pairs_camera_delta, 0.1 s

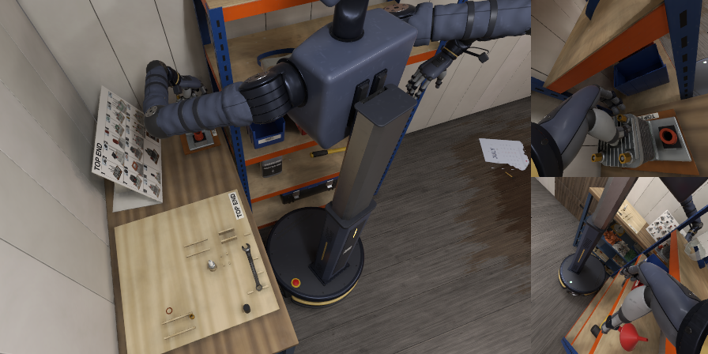R 602 -322 1259, 3 56 83, -88 41 -24, 96, tips 15 -12 123, 21 106 124, 4 106 125, -13 107 122, -28 104 102. L -274 -302 1350, 4 56 83, -80 52 -30, 29, tips 15 -24 125, 24 -69 126, 6 -69 125, -10 -41 63, -22 -40 56. Base. Camera 1135, -4 -55 -83

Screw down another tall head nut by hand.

R: position x=+0 y=+0 z=+0 thumb thumb_x=+0 thumb_y=+0 thumb_z=+0 index index_x=+0 index_y=+0 index_z=+0 middle middle_x=+0 middle_y=+0 middle_z=+0 | L: position x=+0 y=-1 z=+0 rotation rx=-0.5 ry=-12.4 rz=-19.3 grip=-1 thumb thumb_x=+0 thumb_y=+0 thumb_z=+0 index index_x=+0 index_y=+0 index_z=+0 middle middle_x=+0 middle_y=+0 middle_z=+0 ring ring_x=+0 ring_y=-1 ring_z=+2 little little_x=+1 little_y=+0 little_z=+2 | base forward=+0 left=+0 turn_left=+0.0
